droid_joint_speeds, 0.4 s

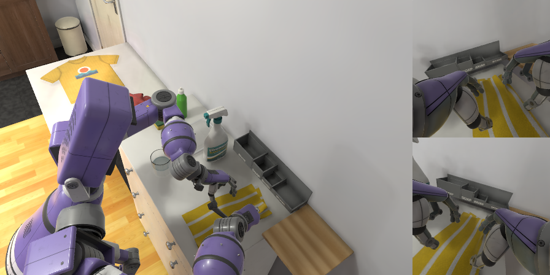R joints 138 45 -121 112 74 -31 66, 529 -55 1012, -7 34 -94, 94 33 6, 60, tips 15 9 124, 23 84 126, 7 84 126, -10 40 66. L joints 115 36 -92 126 44 -88 120, 496 31 1011, 17 -30 -94, -93 -37 -5, 60, tips 15 -9 124, 24 -84 126, 6 -84 125, -10 -40 66. Torso joints 434. Base. Camera 295 -513 1955, 15 66 -74, 98 -20 2

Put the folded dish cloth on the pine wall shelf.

[-0.17, -0.02, 0.03, 0.15, -0.72, -0.21, 0.84, 0.38, 0.000, 0.000, 0.000, 0.000, 0.000, 0.000, 0.000, 0.000, 0.000, 0.000, 0.000, 0.000, -0.11, 0.15, -0.11, -0.05, -0.17, 0.38, -0.26, 0.38, 0.000, 0.000, 0.000, 0.000, 0.000, 0.000, 0.000, 0.000, 0.000, 0.000, 0.000, 0.000, -0.001, 0.000, 0.000, 0.000]
